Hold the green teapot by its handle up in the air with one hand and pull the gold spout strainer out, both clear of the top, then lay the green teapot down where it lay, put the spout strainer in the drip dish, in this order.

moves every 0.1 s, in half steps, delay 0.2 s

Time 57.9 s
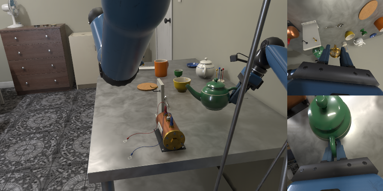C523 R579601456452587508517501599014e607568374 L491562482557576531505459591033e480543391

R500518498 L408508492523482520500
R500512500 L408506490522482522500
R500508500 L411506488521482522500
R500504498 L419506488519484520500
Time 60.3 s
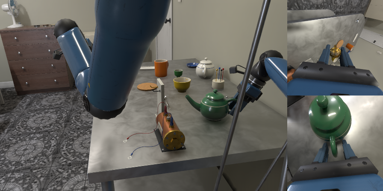C523 R579610456452587509518500598046e607569371 L448566478518571568502431572033e474556374

hold
hold
hold
hold
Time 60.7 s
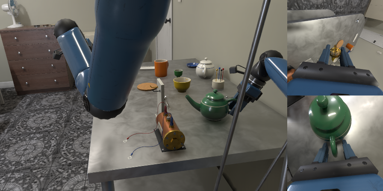C523 R579610456452587509518500598046e607569371 L448566478518571568502431572033e474556374

hold
hold
hold
hold
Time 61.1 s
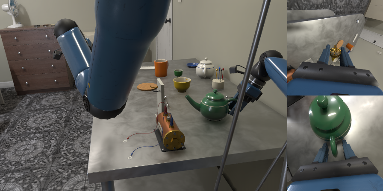C523 R579610456452587509518500598046e607569371 L448566478518571568502431572033e474556374

hold
hold
hold
hold
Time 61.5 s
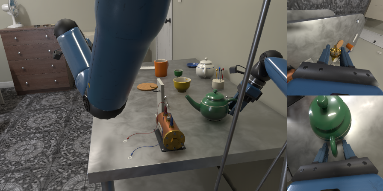C523 R579610456452587509518500598046e607569371 L448566478518571568502431572033e474556374

hold
hold
hold
hold
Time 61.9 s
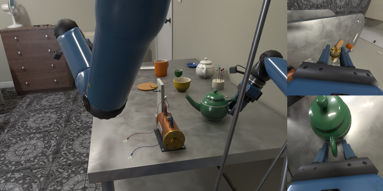C523 R579610456452587509518500598046e607569371 L448566478518571568502431572033e474556374

hold
hold
hold
hold
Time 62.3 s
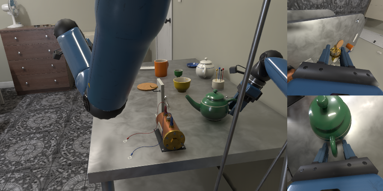C523 R579610456452587509518500598046e607569371 L448566478518571568502431572033e474556374

hold
hold
hold
hold
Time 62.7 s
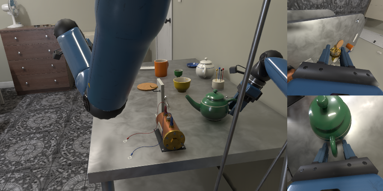C523 R579610456452587509518500598046e607569371 L448566478518571568502431572033e474556374

hold
hold
hold
hold
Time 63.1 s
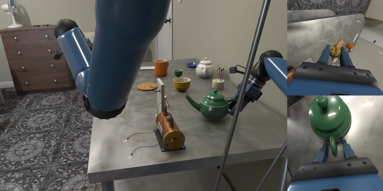C523 R579610456452587509518500598046e607569371 L448566478518571568502431572033e474556374

R502488498 L498500500
R507472497 L494500499502498502500
R513448494 L486500498503496505500
R518428491504502499500 L479500494505496505500
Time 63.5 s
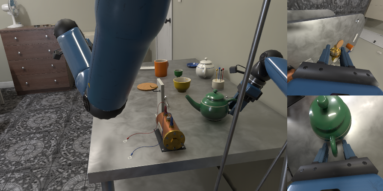C523 R579608455452587509518500598046e607569371 L447566478517571568502431572033e474556374

R518418491515508497500 L473498491507494507500
R514416490525514494500 L467500490508494512500
R512424490529516495500 L459500489508492514500
R508434489531518495500 L454500486508492514500
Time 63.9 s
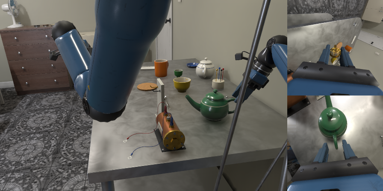C523 R583595454453587515521494598046e608569370 L443566477512570571502428570033e473557372

R506440491532518493500 L456498486509492516500
R505444493532518493500 L458498484507492516500
R505446493531518495500 L462500485505494515500
R504446491529516495500 L470500487505496515500
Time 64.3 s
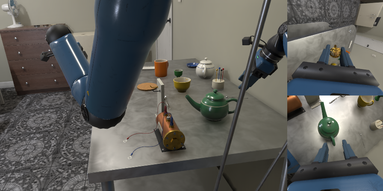C523 R585578452462581544534468588046e607572357 L433566473499565576507424565033e473560367

R502450490527516495500 L478498488504496511500
R502456490525514494500 L481498491503496509500
R501468492519510495500 L487498494501498506500
R501478494513506498500 L492500497
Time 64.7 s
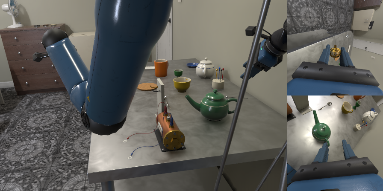C523 R586567450471572563542450576046e606573349 L427566471491562578512423563033e474561365

L498500500500500502500
R500498500
hold
hold
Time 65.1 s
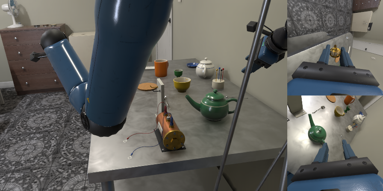C523 R586562448476566571544442568046e607574345 L425566470489562578514423563033e474561364

hold
hold
B500502500
B500507500
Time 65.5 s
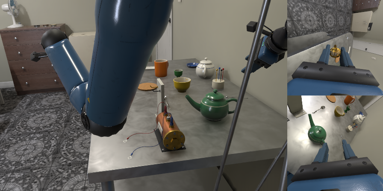C523 R586562449476566571544442568046e607574345 L425566470489562578514423563033e474561364

B501514500
B501523500
R494498499 B501531499
B501538499
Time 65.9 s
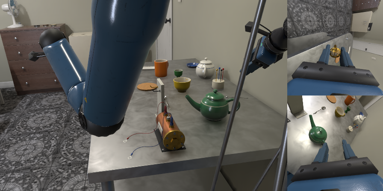C523 R584562448476566571545442569046e604574344 L423566470488562578514423563033e471561364

B502543499
B502548499
B502553499
B502556499
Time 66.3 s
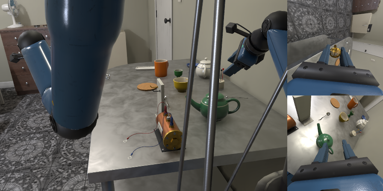C523 R565562446476566571545442568046e582574342 L404566468489562578514423563033e449561362

B502557499
B502559499
B502559499
B502557499
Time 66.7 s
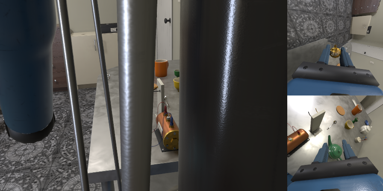C523 R540562444476566571545442568046e557574339 L379566466489562578514423563033e424561359

B502553499
B502550499
B502545499
B502539499
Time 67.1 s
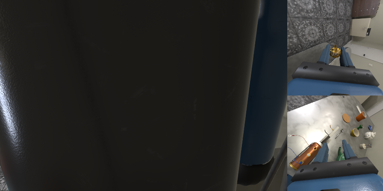C523 R518562441477566571545442568046e538574337 L357566464489562578514423562033e406561358

B501533500
B500526500
B500518500
B501510500
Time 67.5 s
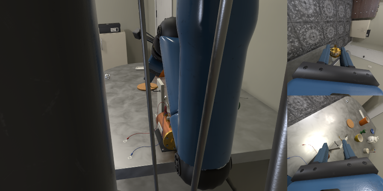C523 R500562440477566571545442568046e520574336 L340566463490562578514423562033e388561356

B501504499
B500502495
B499505489
B499508483
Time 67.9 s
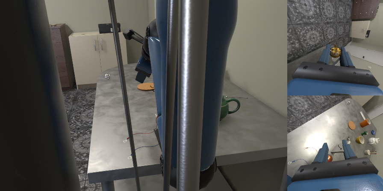C523 R496562439477566572545442568046e515574335 L335566463490562578515423562033e383561356

B500512477
B500515471
B499518465
B499520460
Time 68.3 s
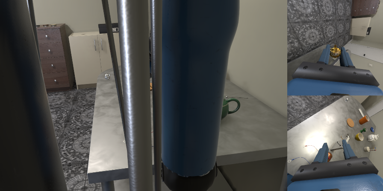C523 R500562436481566573549442565046e512574330 L341566469494561579519423561033e382561361

B500523454
B500525449
B500527445
B500530441
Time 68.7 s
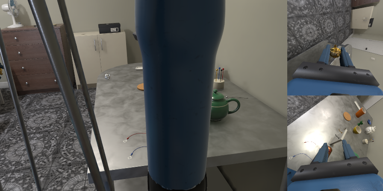C523 R507562429491566575557442558046e505574322 L354566483505562579526423558033e380561371

B500532436
B500534432
B500536428
B500537426
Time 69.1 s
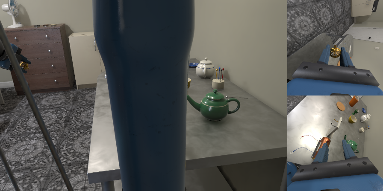C523 R516562418505566575567442546046e494574313 L376566500520562576537423552033e381561385

B500538423
B501539421
B501540419
B501541418
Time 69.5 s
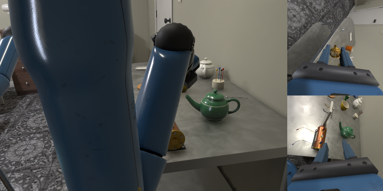C523 R524562401522566572576442529046e478574304 L407566513537562570548423542033e385561401

B500542417
B500542417
R500500500500502500500 B501542417
R500500500 B501541417
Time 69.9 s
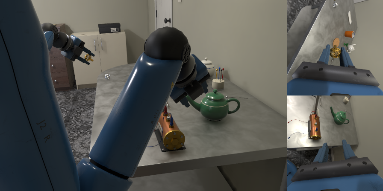C523 R528562382540566564581442509046e459574300 L443566520553562558557423529033e393561417

B501541418
B500540419
B500539421
B500538424
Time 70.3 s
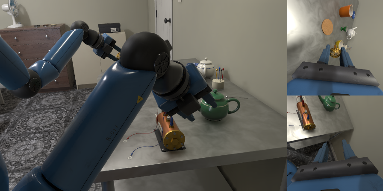C523 R527562362555566551581442487046e439574301 L480566518566562543563423513033e406561431

B501537426
B500535429
B500534433
B500532436
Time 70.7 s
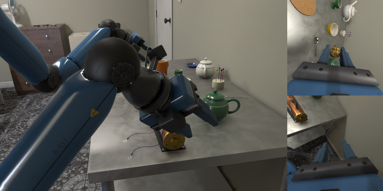C523 R522562345566566537575442469046e422574305 L512566507574561526564423498033e420561439

B500529440
B500527446
B500525450
B499522455
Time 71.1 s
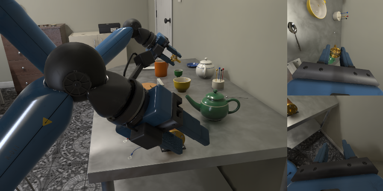C523 R515562332571566523568442455046e410574312 L536566493578562511563423486033e432561444

B499520461
B499517466
B500514471
B500511477
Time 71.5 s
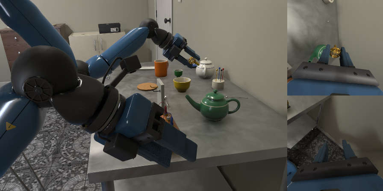C523 R509562324574566514562442446046e402574317 L551566481579562501560423478033e441561446

B500508484
B499505490
hold
B499504498
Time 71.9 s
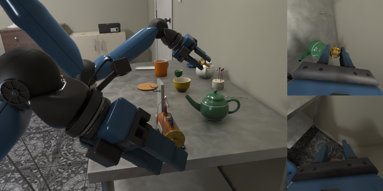C523 R505562320575566509558442443046e399574320 L558566474579562496559423474033e444561446

B498509498
B496516497
B495522497
B494529495
